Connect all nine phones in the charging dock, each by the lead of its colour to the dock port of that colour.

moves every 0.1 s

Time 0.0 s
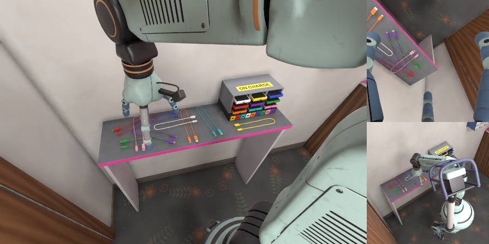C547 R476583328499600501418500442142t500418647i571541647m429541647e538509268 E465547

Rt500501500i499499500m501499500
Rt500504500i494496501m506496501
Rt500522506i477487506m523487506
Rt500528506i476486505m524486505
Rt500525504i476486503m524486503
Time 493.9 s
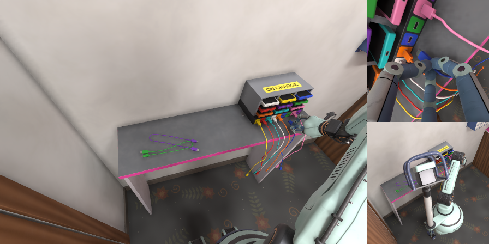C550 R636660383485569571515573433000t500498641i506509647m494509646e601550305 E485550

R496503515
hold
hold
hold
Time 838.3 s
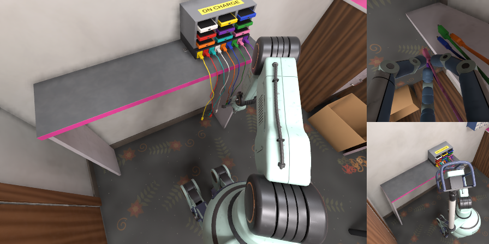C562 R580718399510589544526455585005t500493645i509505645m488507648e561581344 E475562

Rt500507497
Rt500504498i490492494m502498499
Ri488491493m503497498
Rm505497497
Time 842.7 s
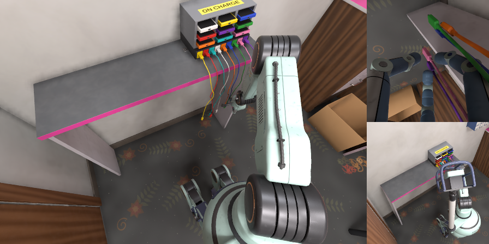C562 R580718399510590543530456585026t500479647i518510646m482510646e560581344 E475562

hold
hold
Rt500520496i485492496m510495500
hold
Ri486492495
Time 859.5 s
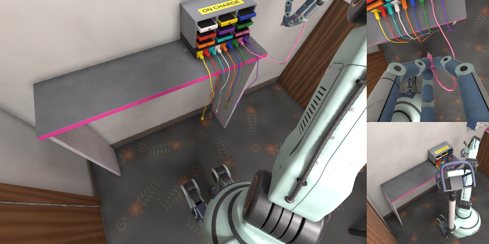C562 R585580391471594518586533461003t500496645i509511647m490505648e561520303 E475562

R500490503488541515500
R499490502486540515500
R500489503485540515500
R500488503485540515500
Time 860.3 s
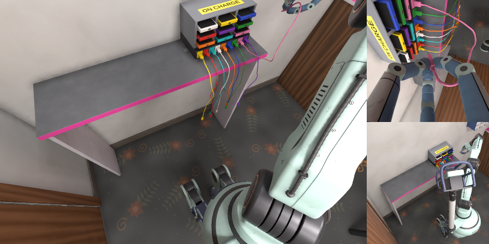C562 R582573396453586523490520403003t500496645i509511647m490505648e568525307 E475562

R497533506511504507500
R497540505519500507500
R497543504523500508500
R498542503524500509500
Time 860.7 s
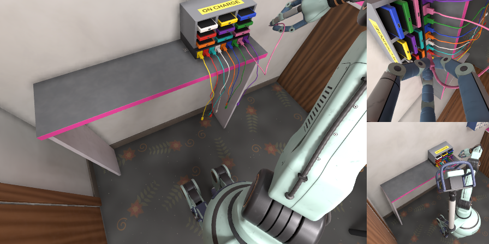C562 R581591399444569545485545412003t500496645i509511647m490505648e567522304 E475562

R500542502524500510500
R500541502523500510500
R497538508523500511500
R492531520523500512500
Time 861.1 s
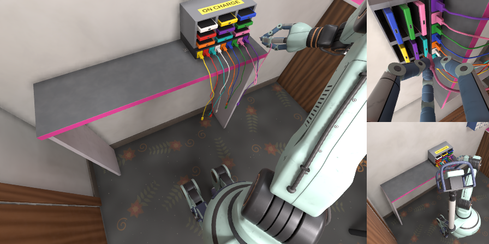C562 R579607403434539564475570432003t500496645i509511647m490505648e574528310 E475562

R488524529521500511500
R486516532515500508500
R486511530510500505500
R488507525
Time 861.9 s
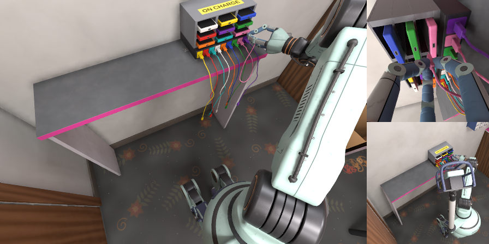C562 R572614419431518570467578447003t500496645i509511647m490505648e577545324 E475562

hold
R499500500
hold
hold
hold
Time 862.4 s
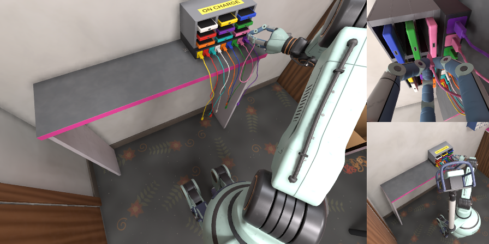C562 R572614419431518570467578447003t500496645i509511647m490505648e577544324 E475562

R499500500502502496500
R498500500504504492500
R496500499505505490500
R497500500504505490500
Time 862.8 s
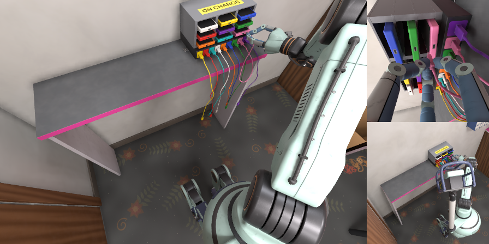C562 R571614419436521574473584453003t500496645i509511647m490505648e575541322 E475562

R498500501502503494500
R498500502
hold
hold
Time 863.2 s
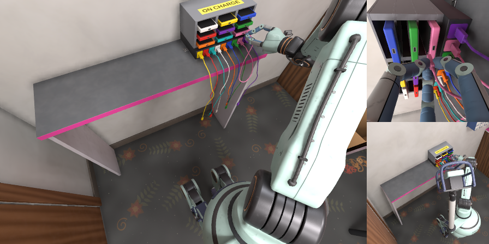C562 R570614420439523576476586455003t500496645i509511647m490505648e573539321 E475562

hold
R504503501499500502500
R507506502498499504500
R505507503499499503500
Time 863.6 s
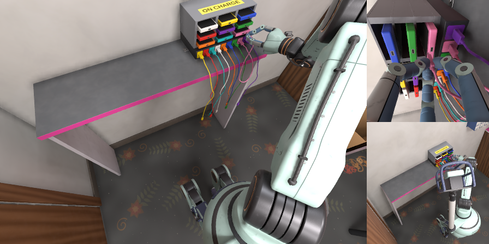C562 R572615420438522576474585454003t500496645i509511647m490505648e575541323 E475562

R500506503
R498504503
R498502503
R498501503
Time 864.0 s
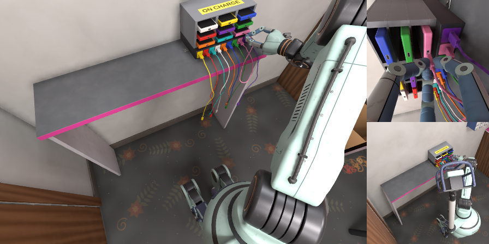C562 R572617422438522575473584454003t500496645i509511647m490505648e575543324 E475562

R498501502
R497501502
R496500501
R496500501
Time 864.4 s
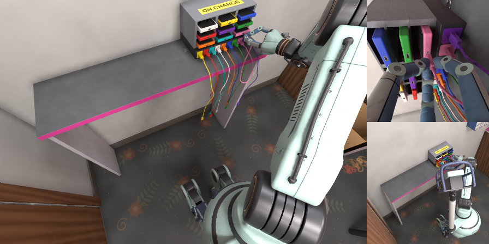C562 R570617423438522575473584454003t500496645i509511647m490505648e574544324 E475562

R497500501
R498501501
R498501502
R498501502
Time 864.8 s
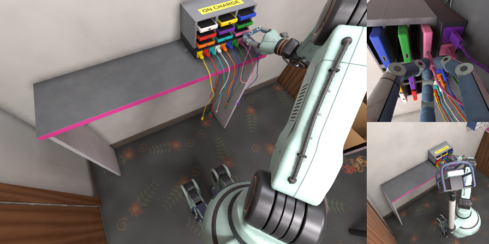C562 R569618423438522575473584454003t500497645i509511647m490505648e574544325 E475562

R498500502
hold
R499500502
hold
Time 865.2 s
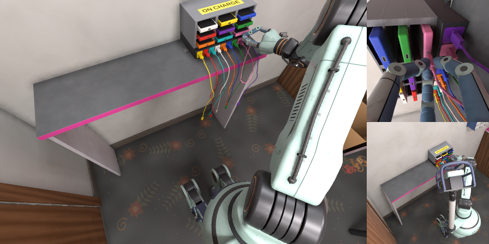C562 R569617424438522575473584454003t500497645i509511647m490505648e574544325 E475562

hold
hold
R498500503
R497500505
R496499507
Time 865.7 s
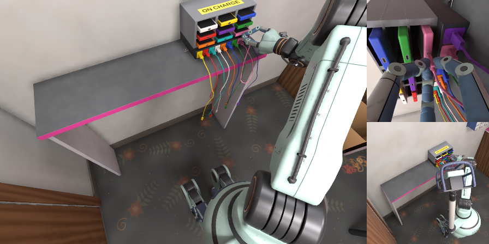C562 R569617424438522575473584454003t500497645i509512647m490505647e573544325 E475562

R496499507
R496500506m502499499
Rm503499497
Rm505498497
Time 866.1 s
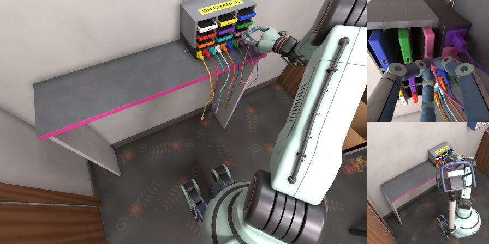C562 R568617425438522575473584454003t500498644i508513647m490507647e573544326 E475562

Rt500513492m506496496
Ri488481490m507494495
Rm509493495
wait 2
R499500500
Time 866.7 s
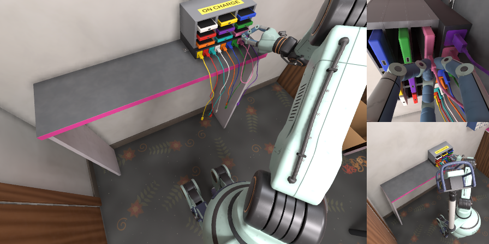C562 R568617425438522575473584454003t500498644i509513648m490506647e573544326 E475562

R500500498
hold
hold
Rt500498499i502499499m492505500
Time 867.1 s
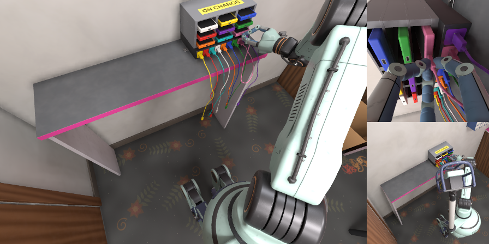C562 R568617425438522575473584454003t500498645i509512648m490506647e573544325 E475562

Rt500487498i510506500
R500500499i510506499
Rt500486498i511507500m496502500
Rt500491502i503499500
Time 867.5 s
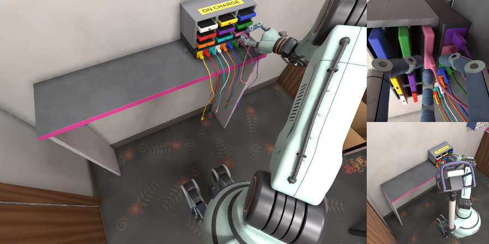C562 R568617424438522575473584454027t500483642i520519647m483510647e573544325 E475562

Rt500495504i499495500
Ri498493500
hold
Ri499497500
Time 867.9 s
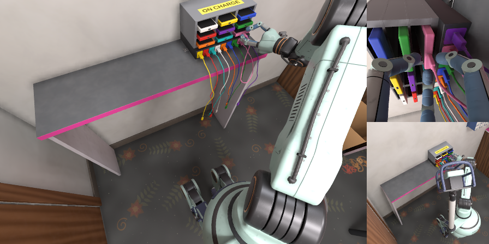C562 R568617424438522575473584454026t500480646i518511647m482510647e573544325 E475562

hold
hold
R505497490
R510494479
R514491468498501497500
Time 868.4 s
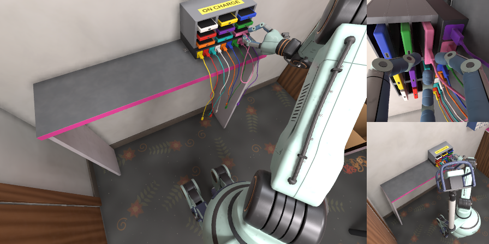C562 R571616420438522575473585454025t500480646i518511647m482510647e574542323 E475562

R516491460497501492500
R516492451495500481500
R514495447492498472500
R510500447491495467500
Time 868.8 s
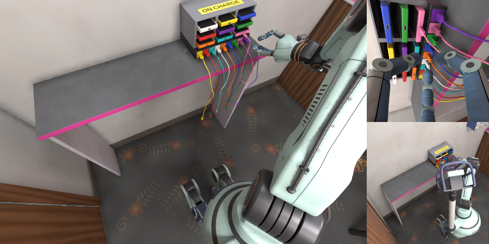C562 R578614400447542574495585448025t500480646i518511647m482510647e570526309 E475562

R506508453491492467500
R503517462491488468500
R499526470491484469500
R496531477491481470500
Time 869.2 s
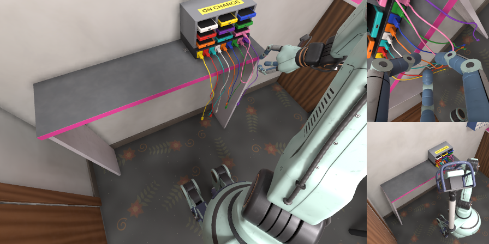C562 R580622382464571560542570442025t500480646i518511647m482510647e561517298 E475562

R494532483491480472500
R492532487492478473500
R492532491493477475500
R492532492494475476500
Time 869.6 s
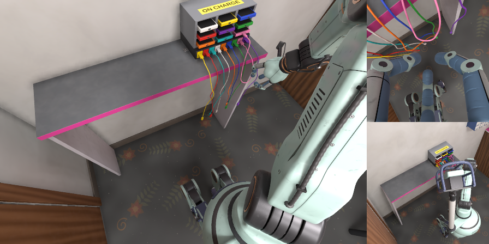C562 R577636376481589542582538457025t500480646i518511647m482510647e557518300 E475562

R492532493495474477500
R492532494495474478500
R492532495496474479500
R492533495496472480500
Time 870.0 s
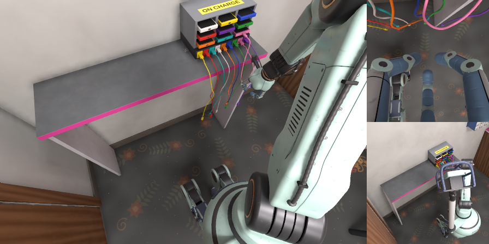C562 R574651373498595531600505492025t500480646i518511647m482510647e553522307 E475562

R491533496496471480500
R492533498497472482500
R493533498498473484500
R493534499499472485500
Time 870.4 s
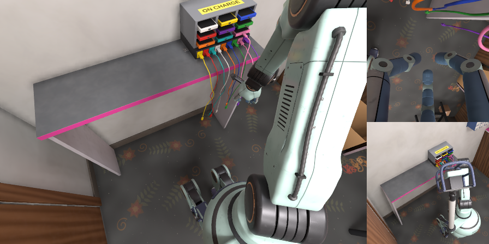C562 R571665372512595529592478534025t500480646i518511647m482510647e550529316 E475562

R492537502499470485500
R492540505499469485500
R492543509501468486500
R492547514503468488500
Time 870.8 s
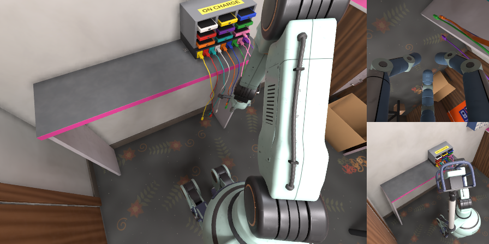C562 R568683374518591536559460571025t500480646i518511647m482510647e548543329 E475562

R493550517504470490500
R497548519504476493500
R501540520504484496500
R504531518503492498500
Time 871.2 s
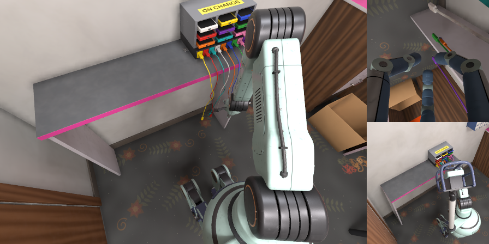C562 R566703383514587547525451584025t500480646i518511647m482510647e549564340 E475562

R505523515
R503512510
R501504504500500500500
hold
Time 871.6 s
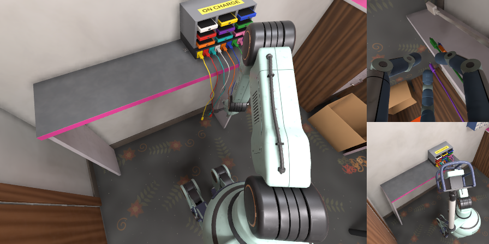C562 R567710387513587548523450584025t500480646i518511647m482510647e550571342 E475562

hold
R502513505500496501500
R503526511500491502500
R503531513499489503500
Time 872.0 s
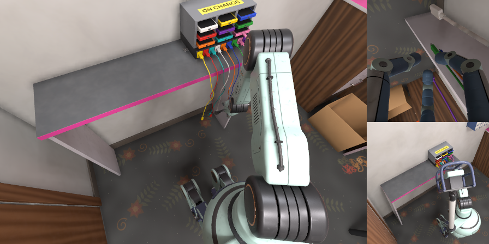C562 R568717391508587548516451586025t500480646i518511647m482510647e553576344 E475562

R503529513499490503500
R503521514500494502500
R502512515
R501504513
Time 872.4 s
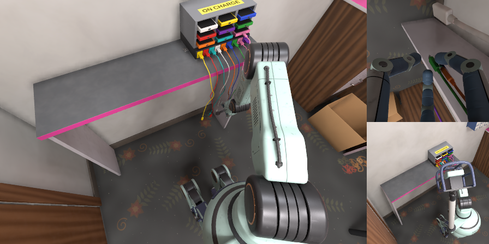C562 R569725397502587548511452587025t500480646i518511647m482510647e557587345 E475562

R501501509
hold
hold
hold
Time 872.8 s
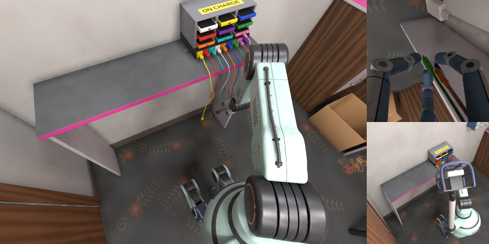C562 R569725398502587548511452587025t500480646i518511647m482510647e557588345 E475562

hold
hold
hold
hold
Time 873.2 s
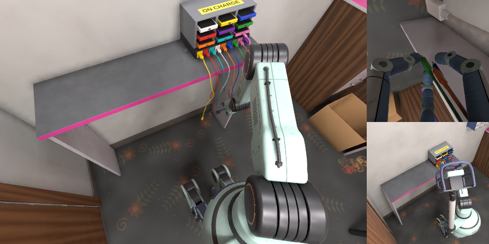C562 R569725398502587548511452587025t500480646i518511647m482510647e557588345 E475562

hold
hold
hold
hold
R501499501
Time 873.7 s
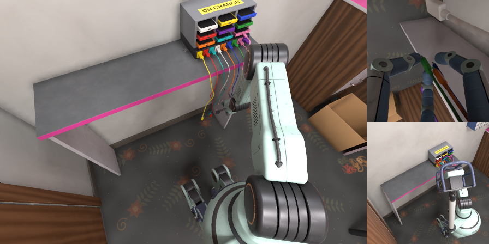C562 R569725398502587548511452587025t500480646i518511647m482510647e557587345 E475562

R502499501
R503499501
hold
R501499500
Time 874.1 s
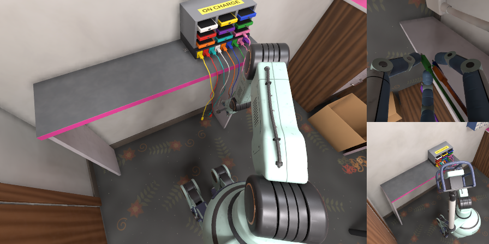C562 R570725399502587548511452587025t500480646i518511647m482510647e558587345 E475562

hold
hold
hold
Rt500518497i486491496m509495500
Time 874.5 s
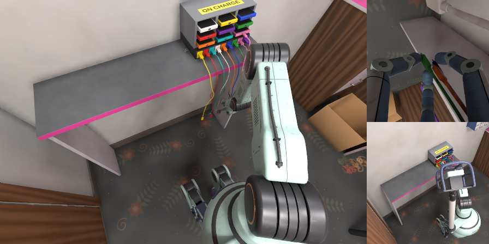C562 R570724399502587548511452587024t500480646i517510647m482510647e558587345 E475562

Rt500520496i485491495
Ri486491495
Rt500514495i484489492
Rt500518491m502499500
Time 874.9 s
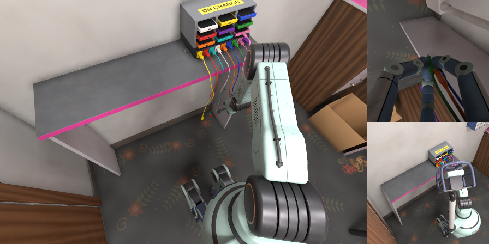C562 R570724399502587548511452587005t500494646i508509647m490506647e558587345 E475562

Rt500519489i486487491m503498499
Ri487485490m506497498
Rt500516490m507495497
Ri487483490m509494496
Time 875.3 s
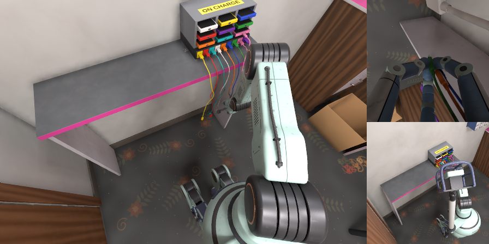C562 R570724399502587548511452587004t500496646i508511647m490506648e558587345 E475562

hold
hold
R500500489
R501498478499500500500
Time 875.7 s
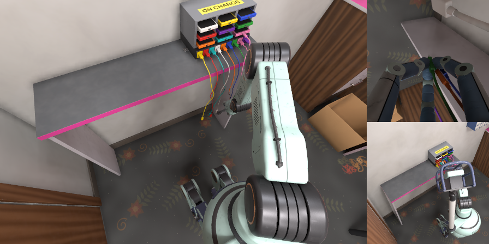C562 R570724395502588548511452587003t500495646i508511647m490506648e558587345 E475562

R503488472496501498500
R505475472493502497500
R507459478491502496500
R509450486491502495500
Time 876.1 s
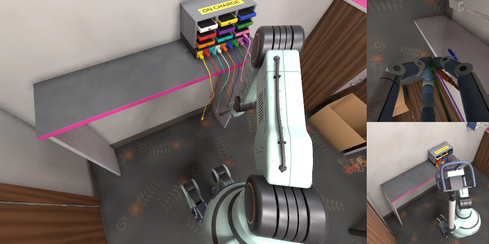C562 R573711385508592539511460591003t500495646i508511647m490506648e557573343 E475562

R506465493494501496500
hold
R500499501499500500500
hold
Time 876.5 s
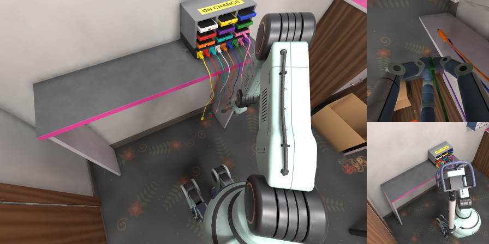C562 R574705383510593536511463592003t500495646i508511647m490506648e556564340 E475562

hold
hold
hold
hold
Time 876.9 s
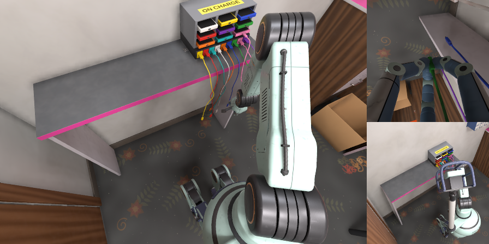C562 R574705384510593536511463592003t500495646i508511647m490506648e556564340 E475562

hold
hold
hold
hold
